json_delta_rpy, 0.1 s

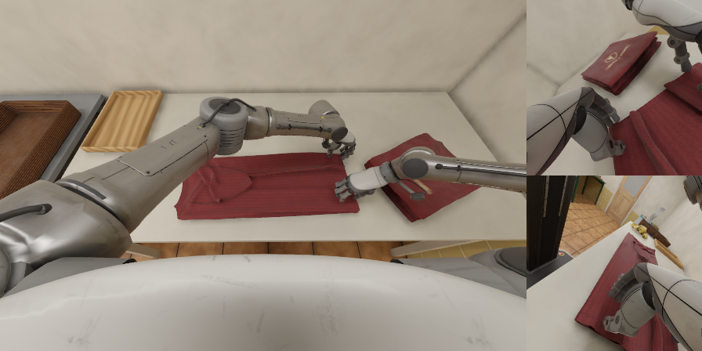R 389 -314 44, 0 1 -100, -4 100 1, 36, tips 14 25 134, 25 77 135, 7 77 136, -11 76 131. L 575 -305 43, 0 -1 -100, -4 100 -1, 35, tips 14 -25 134, 25 -76 135, 6 -76 135, -11 -77 131. Base. Head 0 60. Camera 122 -4 675, 49 0 -87, 0 -100 0

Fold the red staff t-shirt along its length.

{"right": {"position": {"x": -0.1, "y": 1.3, "z": -8.9}, "rotation": {"roll": 0.6, "pitch": 0.1, "yaw": 0.0}, "grip": 0.35}, "left": {"position": {"x": 1.0, "y": -0.9, "z": -9.0}}}
